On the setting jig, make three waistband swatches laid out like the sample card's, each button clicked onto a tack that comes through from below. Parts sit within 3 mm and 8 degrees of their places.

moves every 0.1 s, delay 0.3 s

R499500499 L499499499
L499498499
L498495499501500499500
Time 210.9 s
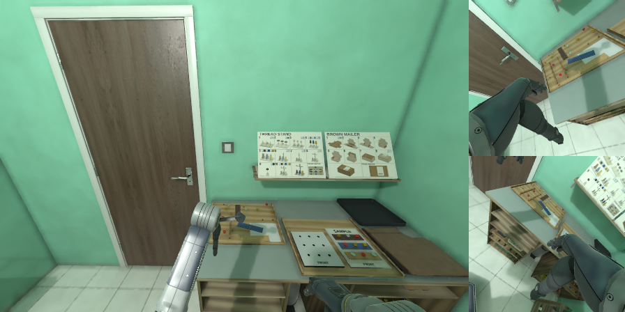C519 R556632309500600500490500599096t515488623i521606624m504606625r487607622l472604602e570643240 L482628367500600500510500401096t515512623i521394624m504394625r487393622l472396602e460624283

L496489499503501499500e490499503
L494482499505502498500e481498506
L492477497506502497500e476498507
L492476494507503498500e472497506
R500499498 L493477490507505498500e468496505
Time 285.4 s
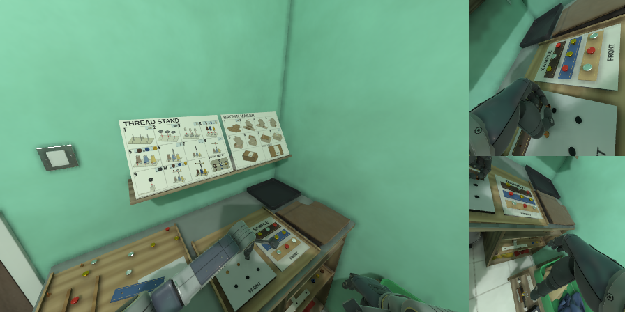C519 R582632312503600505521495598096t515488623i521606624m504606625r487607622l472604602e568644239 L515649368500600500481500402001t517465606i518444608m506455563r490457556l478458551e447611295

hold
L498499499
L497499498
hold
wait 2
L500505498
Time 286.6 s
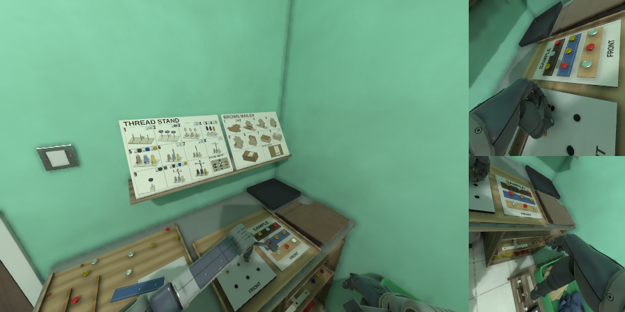C519 R582632312503600505521495598096t515488623i521606624m504606625r487607622l472604602e568644239 L514652367500600500481500402001t517465606i518444608m506455563r490457556l478458551e446613294

Lt500503500i500498500
Lt500504501i499496500
Lt500505500i499495500
Lt500502500i499493500m500501505r500501502l501502503
Li499494500m500502507r500502506l501503505
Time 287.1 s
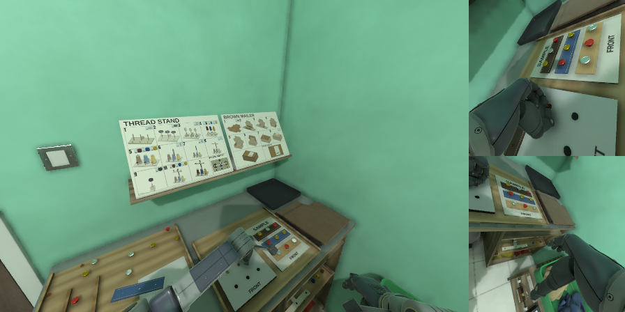C519 R582632312503600505521495598096t515488623i521606624m504606625r487607622l472604602e568644239 L514655367500600500481500402002t517466607i519443608m506455563r490457556l478458551e446614293

Li499495500m500501507r500502506l500501503
L499494499m500500506r500500502l500501505
L498489498m500499504r500500502
L491491491i500502500r500500502l501501504
L484497485m500500502
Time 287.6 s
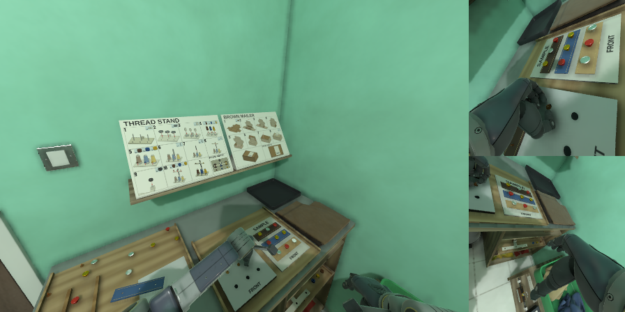C519 R582632312503600505521495598096t515488623i521606624m504606625r487607622l472604602e568644239 L514655367500600500481500402009t517470607i517434608m506457570r490459562l478460555e446614293

L487503488m500500501r500500502
L495507495r500500502
L499508499i500501500
L501505499
L501502499
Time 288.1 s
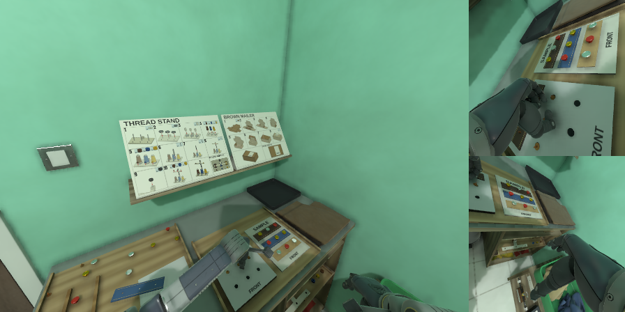C519 R582632312503600505521494598096t515488623i521606624m504606625r487607622l472604602e568644239 L510653363500600500481500402009t517470607i517436608m506457574r490459564l479461559e442617291

L501500499
L502500499
L503500499
L502500500
L501500500t500500499
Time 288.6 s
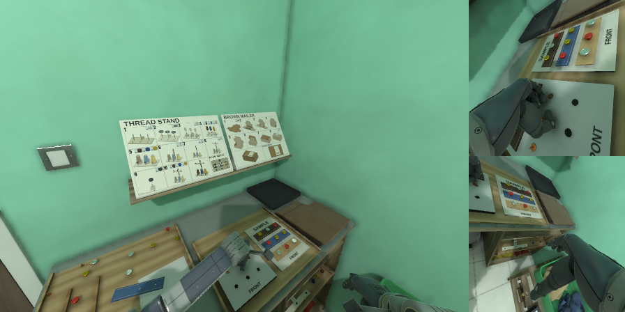C519 R582632312503600505521494598096t515488623i521606624m504606625r487607622l472604602e568644239 L510655363500600500481500402008t517470607i518436608m506457574r490459565l479461559e442618290

L500497499
L499494499
L498492499e497495504
L500492500t500500501
L506494507
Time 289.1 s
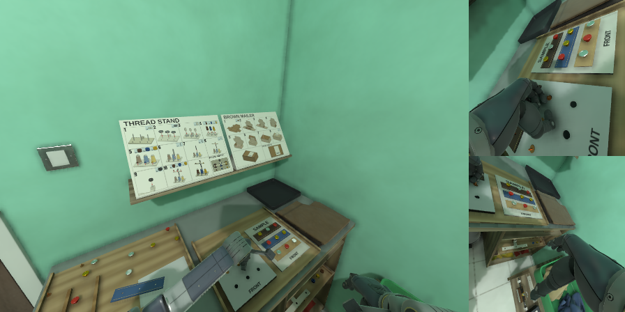C519 R582632312503600505521495598096t515488623i521606624m504606625r487607622l472604602e568644239 L511654363500600500481500402008t517469606i518436608m506457574r490459565l479461559e443617291

L511496513
L508498510
hold
L499499499
hold
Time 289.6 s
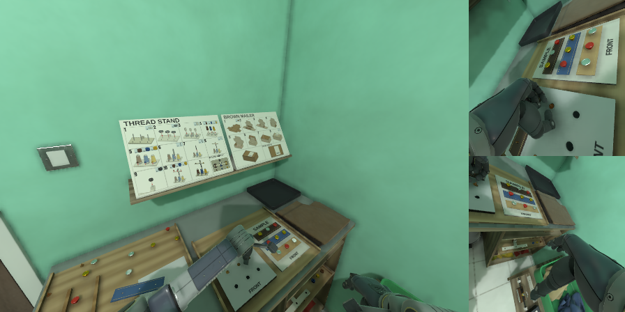C519 R582632312503600505521495598096t515488623i521606624m504606625r487607622l472604602e568644239 L514651367500600500481500402008t517470607i518436608m506457574r490459565l479461559e445613294

L497499497
L490500491
L483501485
L487504489
L495507496
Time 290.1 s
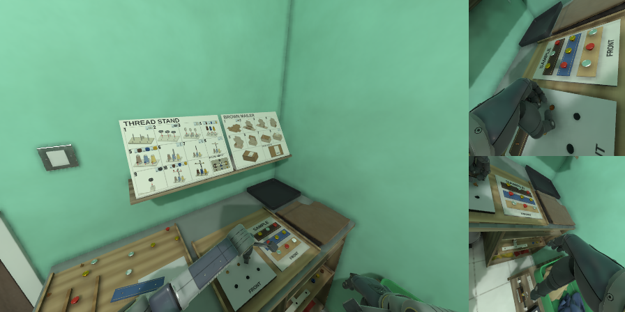C519 R582632312503600505521494598096t515488623i521606624m504606625r487607622l472604602e568644239 L514651367500600500481500402008t517470607i518436608m506457574r490459565l479461559e446613294

L499506499
L500504499
L501502499
L502500499
L502499499
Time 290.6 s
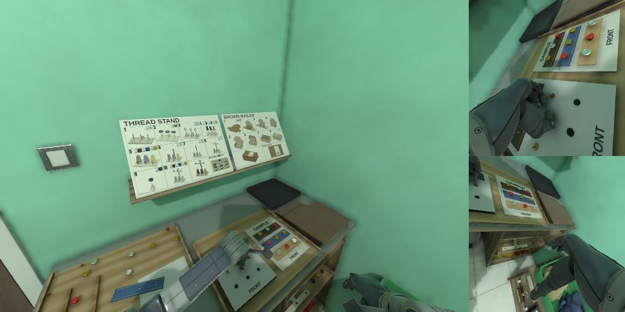C519 R582632312503600505521495598096t515488623i521606624m504606625r487607622l472604602e568644239 L509654363500600500481500402008t517470607i518436608m506457574r490459565l479461559e441617291

L502499499
L502499499
L501499499
L500499500
hold
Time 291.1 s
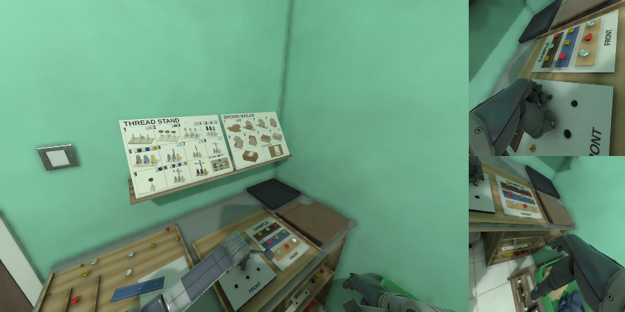C519 R582632312503600505521495598096t515488623i521606624m504606625r487607622l472604602e568644239 L511655363500600500481500402008t517470607i518436608m506457574r490459565l479461559e442617291

L499496499
L498494498
L498492499
L499492500
L506495507
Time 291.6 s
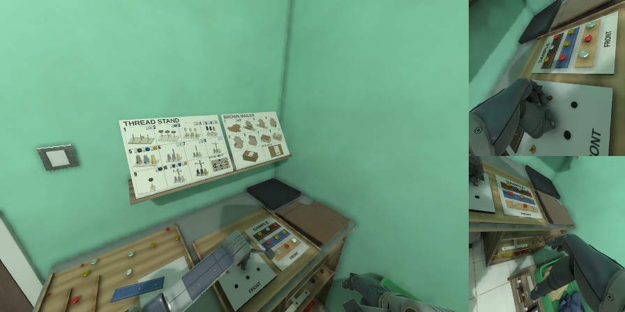C519 R582632312503600505521495598096t515488623i521606624m504606625r487607622l472604602e568644239 L511654363500600500481500402008t517470607i518436608m506457574r490459565l479461559e443617291

L512498512
L509499509
hold
hold
hold
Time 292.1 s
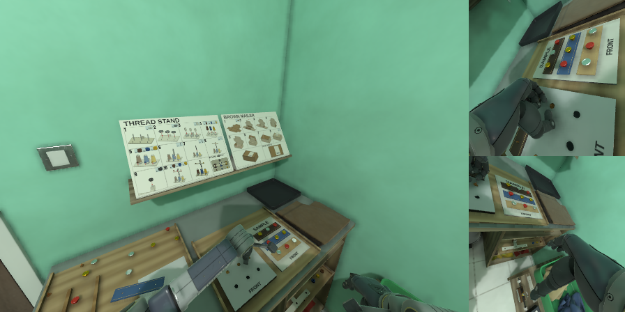C519 R582632312503600505521495598096t515488623i521606624m504606625r487607622l472604602e568644239 L514651366500600500481500402008t517470607i518436608m506457574r490459565l479461559e446614293

L497490498500499500500
L492482497500498500500t500504500i500496500
L478484493500497500500t499512500i498488500e483500499
L463490489500495500500t498514501i498487499e472508493
L454496487500494500500e469514486
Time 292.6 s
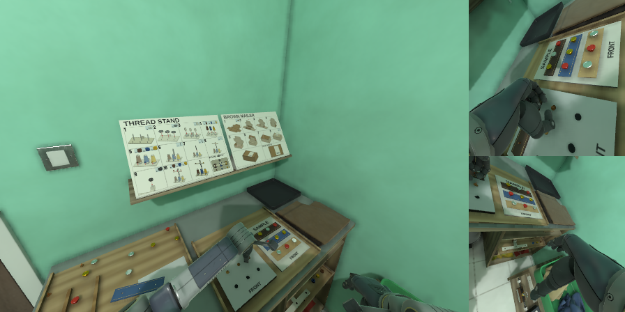C519 R582632312503600505521495598096t515488623i521606624m504606625r487607622l472604602e568644239 L513648366500600500482500402008t517470607i518436608m506457574r490459565l479461559e446613294

L451499486500494500500t499504500e470516482
L451500485500494500500i500499500e471515479
L452500485499495500500t501500499
L452499485499495500500
L451499485500494501500
